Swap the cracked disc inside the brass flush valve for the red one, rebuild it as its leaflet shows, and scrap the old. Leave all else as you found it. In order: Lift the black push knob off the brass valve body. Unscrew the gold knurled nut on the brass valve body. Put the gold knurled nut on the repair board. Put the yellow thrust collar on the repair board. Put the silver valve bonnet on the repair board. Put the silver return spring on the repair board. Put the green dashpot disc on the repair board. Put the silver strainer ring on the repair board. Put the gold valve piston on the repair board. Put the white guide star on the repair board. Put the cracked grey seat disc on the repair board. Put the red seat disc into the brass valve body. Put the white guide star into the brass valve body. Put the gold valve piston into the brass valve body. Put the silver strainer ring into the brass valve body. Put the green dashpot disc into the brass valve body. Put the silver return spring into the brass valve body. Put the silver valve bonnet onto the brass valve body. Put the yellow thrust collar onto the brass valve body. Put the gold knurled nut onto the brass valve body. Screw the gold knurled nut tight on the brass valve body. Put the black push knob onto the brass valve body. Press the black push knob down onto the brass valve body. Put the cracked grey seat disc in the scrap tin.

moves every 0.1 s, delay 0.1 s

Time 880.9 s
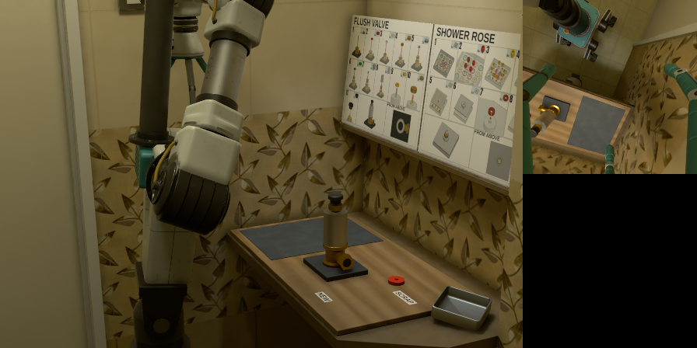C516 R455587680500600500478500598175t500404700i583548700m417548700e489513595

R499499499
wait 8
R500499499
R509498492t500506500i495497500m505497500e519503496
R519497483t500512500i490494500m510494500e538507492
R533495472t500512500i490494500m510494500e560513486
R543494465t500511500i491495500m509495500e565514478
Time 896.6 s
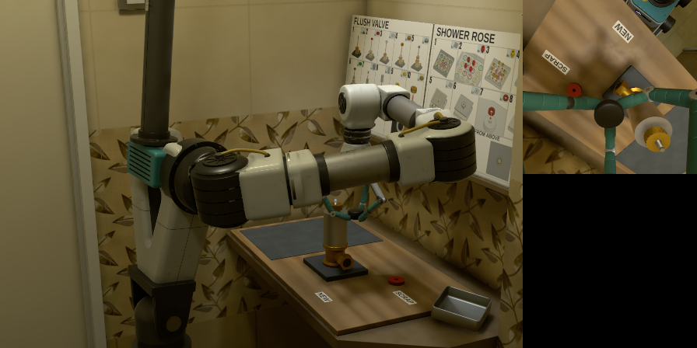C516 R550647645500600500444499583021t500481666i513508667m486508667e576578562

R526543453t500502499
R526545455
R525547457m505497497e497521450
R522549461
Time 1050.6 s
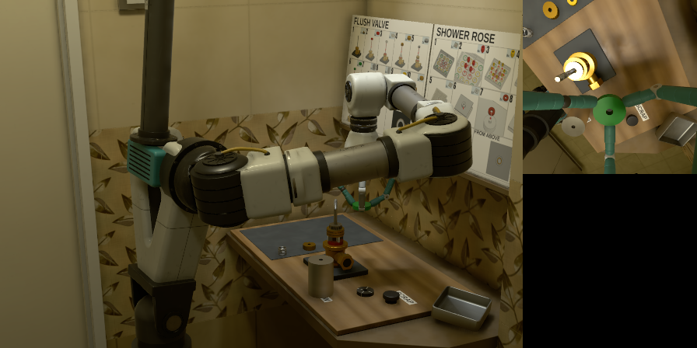C516 R552639653500600499579500438036t500477666i521512667m479512667e574576569

R468493526
R480503516
R489507507
R495506502501500500500
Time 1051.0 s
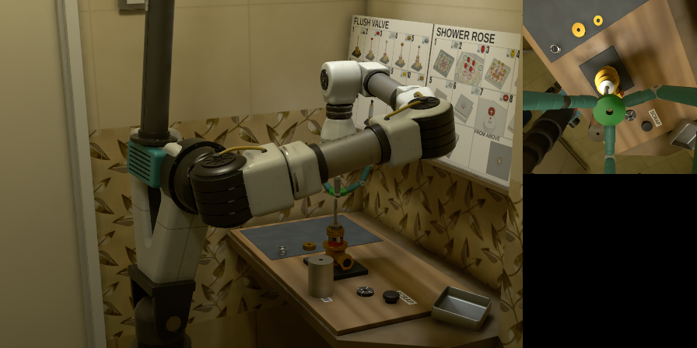C516 R541635664500600499579499438036t500476666i521512667m479512667e571572581

hold
hold
hold
R499500501
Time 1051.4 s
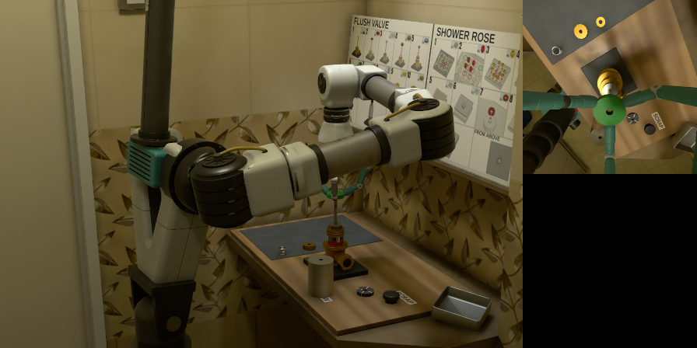C516 R540637664500600500579500438036t500477666i521512667m479512667e571573581

R499502501
R499505501
R499508501
R499512501
R499516501
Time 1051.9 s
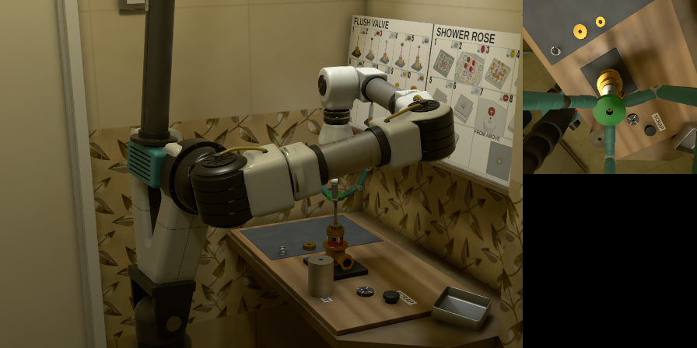C516 R540638664500600500579500438036t500477666i521512667m479512667e571574581

R499524500
R499530500
R498529500
R498524500
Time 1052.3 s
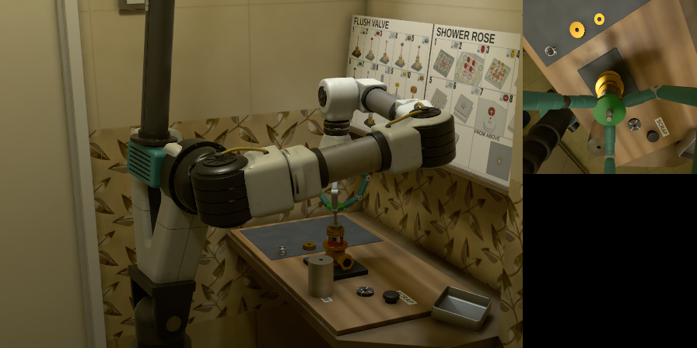C516 R540646664500600500579500438036t500476666i521512667m479512667e572578582

R498516500
R499510500
R499506500
Rt500503499i495497498m506496498
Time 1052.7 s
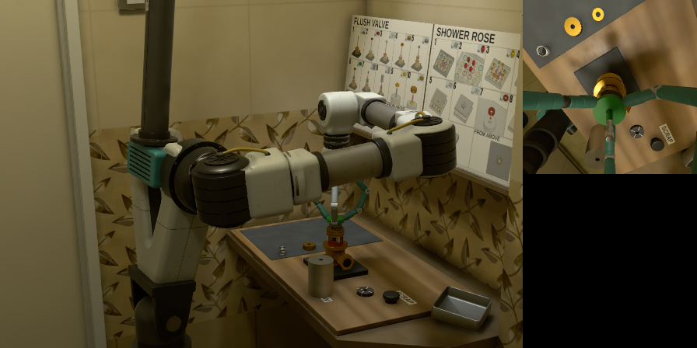C516 R540652664500600500579500438036t500476666i521512667m479512667e572581582

Rt500501499i498499499m502499499
Rt500499500i501500500m499500500
Rt500499500i501501500m499501500
Rt500498500i502501500m498501500
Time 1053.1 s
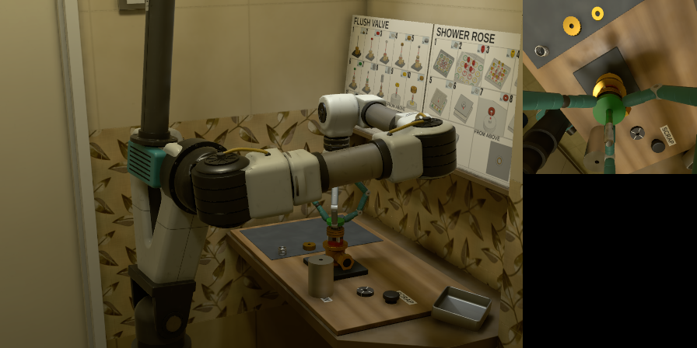C516 R540653664500600500579500438038t500475667i522513667m478513667e572582582

Rt500498500i502501500m498501500
Rt500496500i503502500m497502500
hold
Ri502501500
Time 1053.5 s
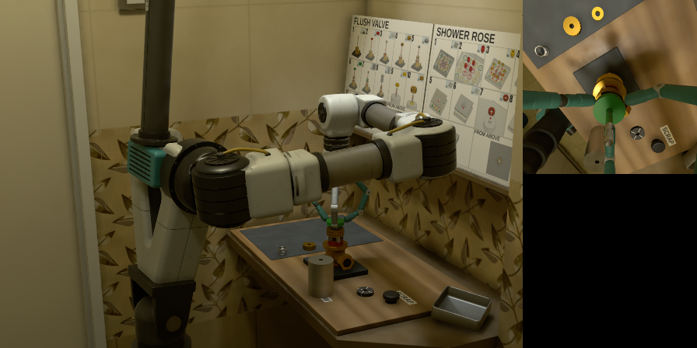C516 R540653664500600500579500438045t500472667i525514667m475514667e572582582

hold
Rt500499500
Rt500499501
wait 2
R499492501t500505500i496498500m504498500
R498485501
R493479504t500505500i496498500m504498500
R486481508t500502499i497498499m502498499
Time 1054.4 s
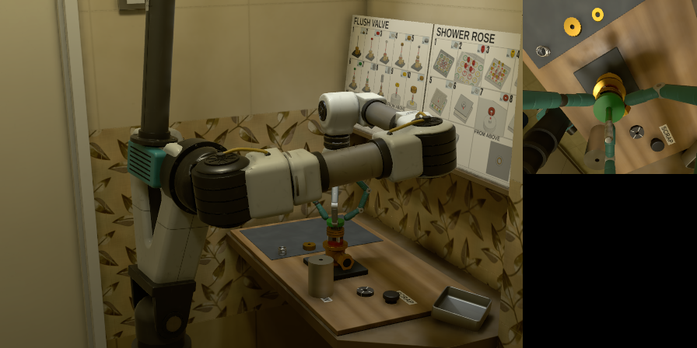C516 R540652664500600500579500438041t500473668i523513667m477514667e572581582

R475493517t500501500i499499500m501499500
R465507524
R457522529m500500501
R455532530
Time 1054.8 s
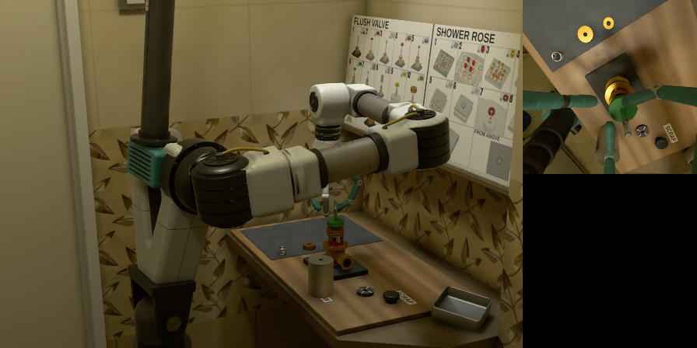C516 R534649669500600500579500438036t500475667i521512667m479512667e570579588

R454539530
R456542529
R459542527
R463540524
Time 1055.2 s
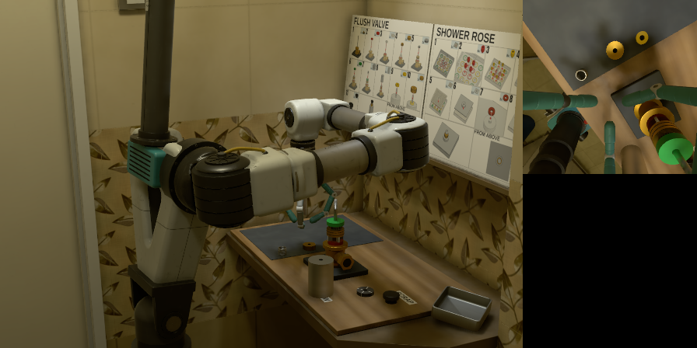C516 R519660679500600500579500438037t500476667i521512667m479512668e563585603

R471533518
R480525512
R489514507
R495506503
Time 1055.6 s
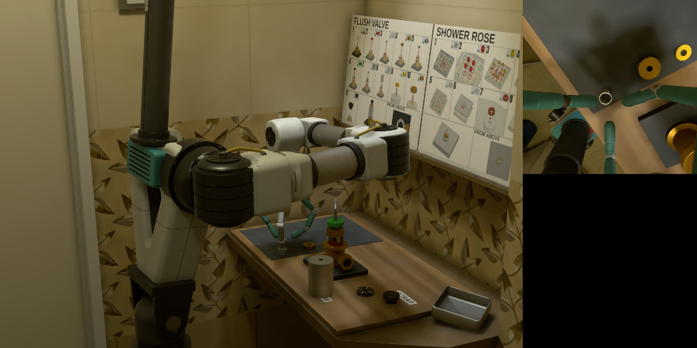C516 R510672686500600500579500438036t500476667i521512667m479512668e557592612

hold
hold
hold
hold
R498505500
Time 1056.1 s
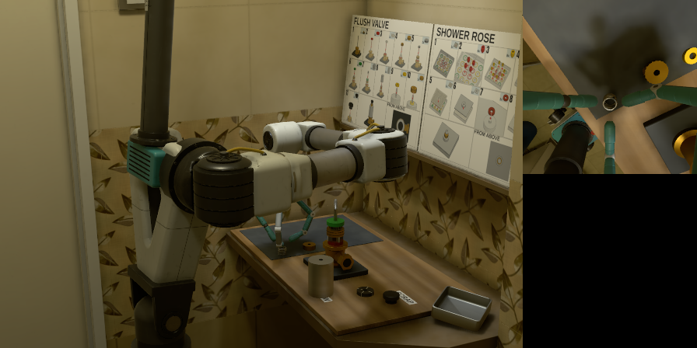C516 R509674687500600500579500438036t500476667i521512667m479512668e557593613

R498511499
R498515499
R499515500
R499512500
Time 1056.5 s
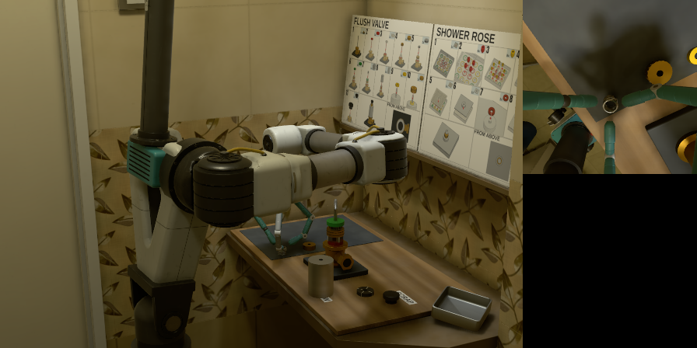C516 R508677687500600500579500438036t500476667i521512667m479512668e557594613

R499508501
R499504500
R499503500
hold
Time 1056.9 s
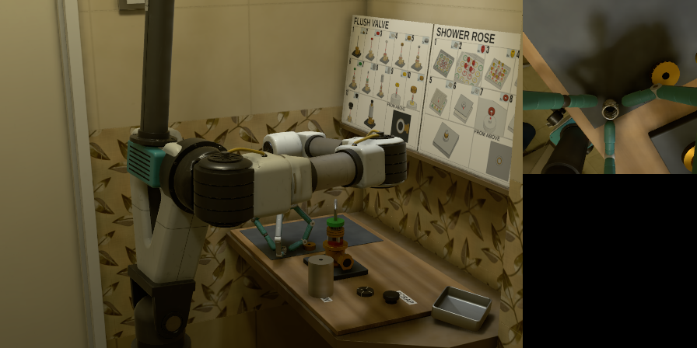C516 R508681687500600500579500438036t500476667i521512667m479512668e556596613

hold
hold
Rt500505500i496498500m504498500
hold
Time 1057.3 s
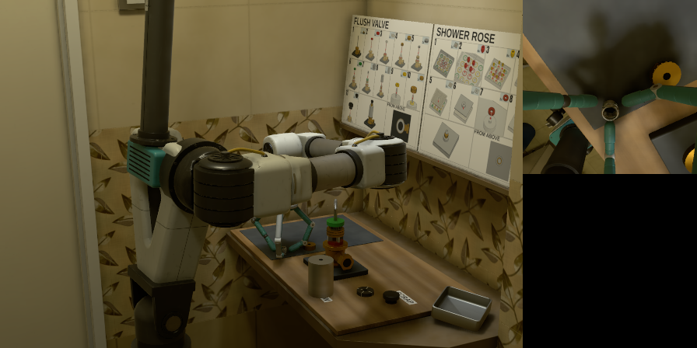C516 R509681687500600500579500438036t500476667i521512667m479512668e556597613

Rt500505500i496498500m504498500
Rt500505500i496498500m504498500
Rt500505500i496498500m504498500
Rt500505500i496498500m504497500
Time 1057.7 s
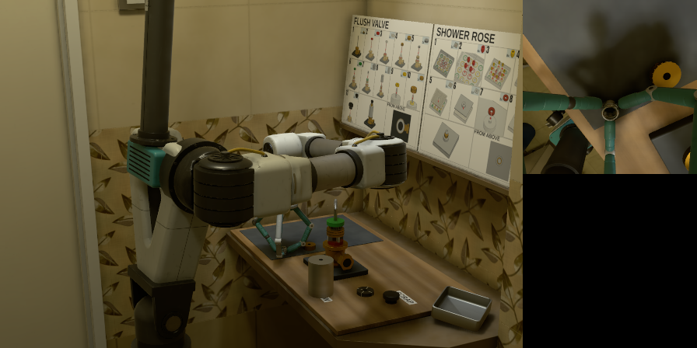C516 R509681687500600500579500438025t500482667i516510667m483510667e556597613

Rt500505500i496498500m504497500
Rt500501499i499499499m501499499
Rt500503497i496497497m504498497
Rt500505496i493496496m507497495
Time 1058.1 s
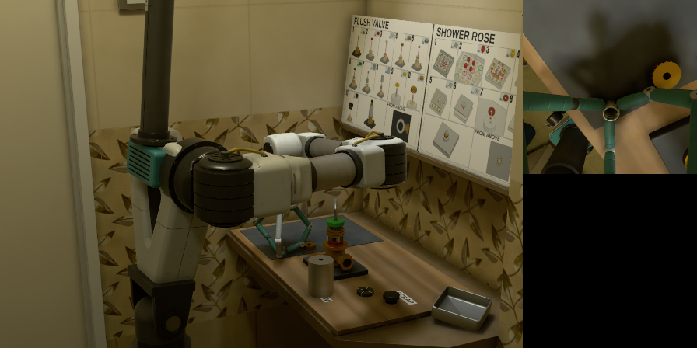C516 R509681687500600500579500438019t500486668i514508667m486508668e556597613

R499495500i493496496
R500488500m507496497
R504477497e504485496
R511465492m507497497
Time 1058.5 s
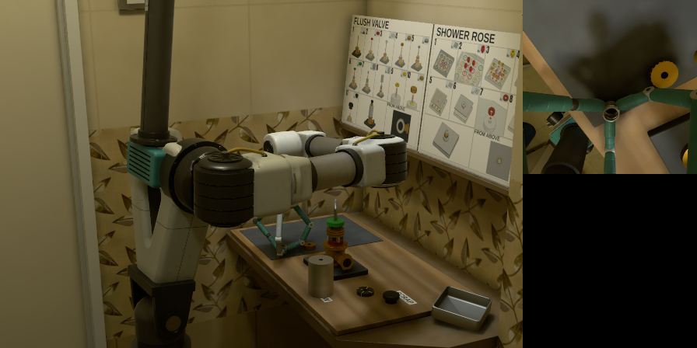C516 R509680687500600500579500438017t500487666i513508666m487508666e556596613

R519455486
R525450482
R530448478
R532447477
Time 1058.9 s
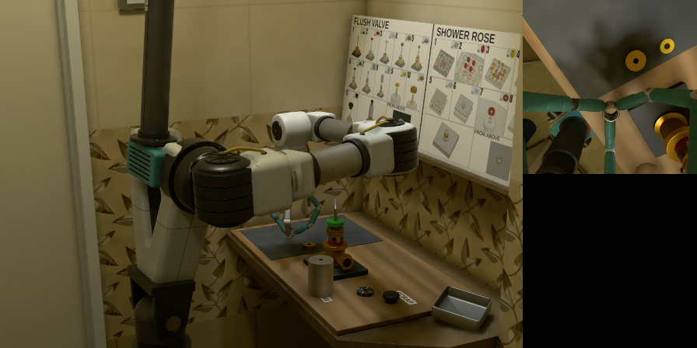C516 R515665682500600501579500438017t500487666i513508666m487508667e561588607

R533447476
R535448476
R535450476
R536453475
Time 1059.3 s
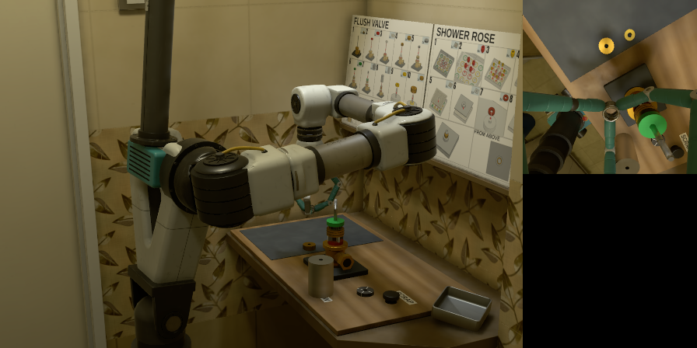C516 R527648674500600501579500438017t500487666i513508666m487508667e566579596

R533459476
R528469479
R520483485
R511497491
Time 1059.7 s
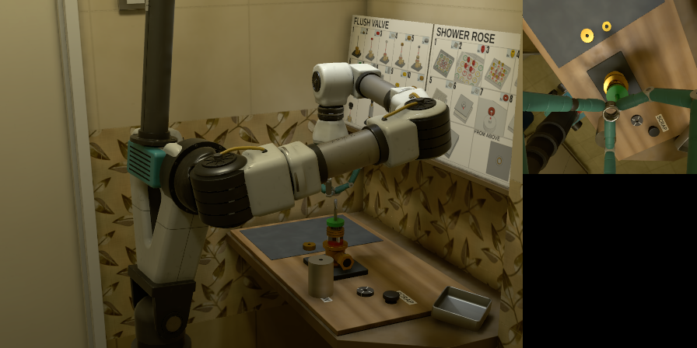C516 R537635666500600501579501438017t500487666i513508666m487508667e570573584

R505505497
hold
hold
hold
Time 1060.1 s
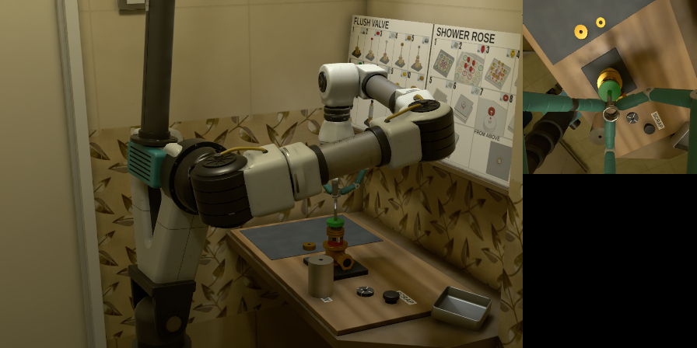C516 R540636664500600500579500438017t500487666i513508666m487508667e571574581

R498499500
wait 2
R498500500
R497502501
R497505501
R498508501
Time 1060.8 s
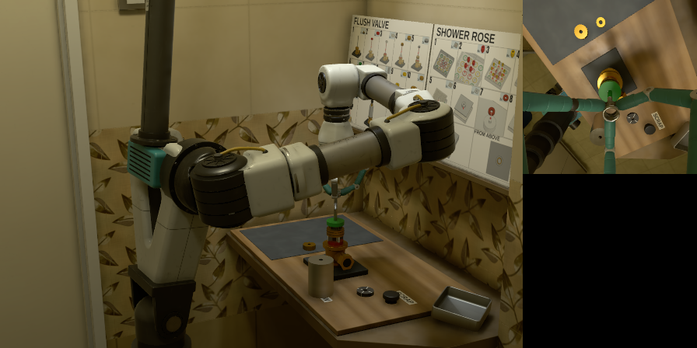C516 R540637664500600500579500438017t500487666i513508666m487508667e571574582

R498512500
R499515500
R499521500
R499526500
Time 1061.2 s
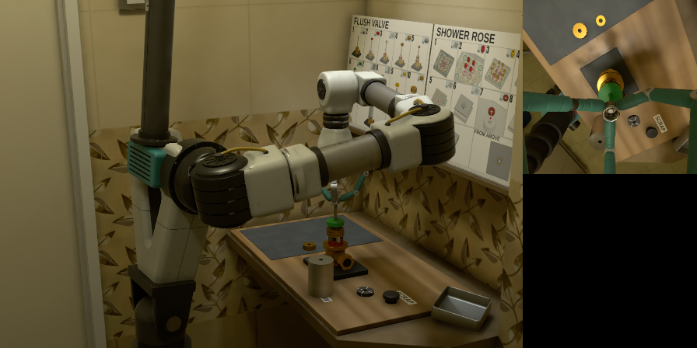C516 R539640664500600500579500438017t500487666i513508666m487508667e571576582

R498525500
R498520500
R498512500
R498507501
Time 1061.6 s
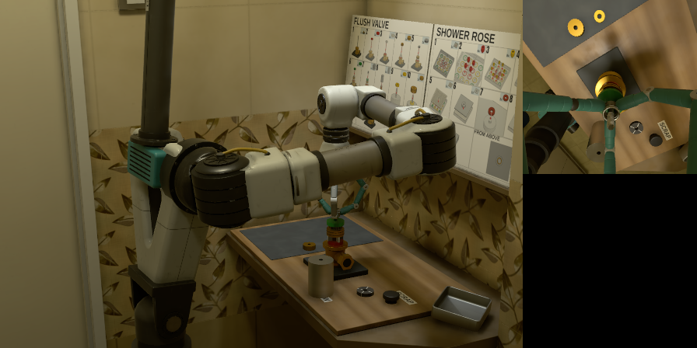C516 R539649664500600500579500438017t500487666i513508666m487508667e572580582

R499504501
R499503501t500503499i494497497m506498498
Rt500501500i498499499m502499499
Rt500499500i501500500m499500500
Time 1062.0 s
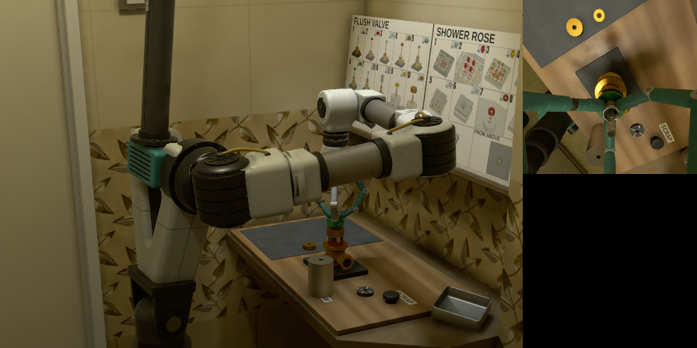C516 R539651664500600500579500438017t500486667i513508667m487508667e572581582

Ri501501500m499500500
Rt500498500i502501500m498501500
Rt500498500i502501500
Rt500493500i505503500m495503500
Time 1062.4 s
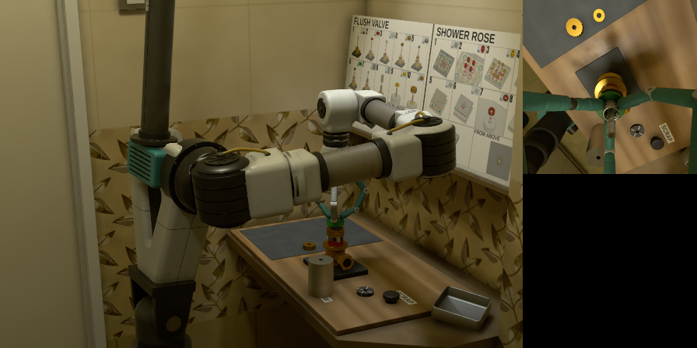C516 R539651664500600500579500438021t500484667i515509667m485509667e572581582

Rt500492500i505503500m495503500
hold
hold
Rm499501500
